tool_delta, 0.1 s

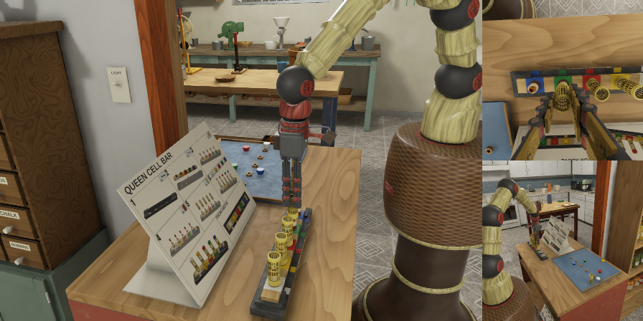R 112 462 789, 1 100 0, -31 0 -95, 24. Base. Camera 595, -2 42 91, 100 4 0

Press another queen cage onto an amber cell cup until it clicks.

R500501512500500500491
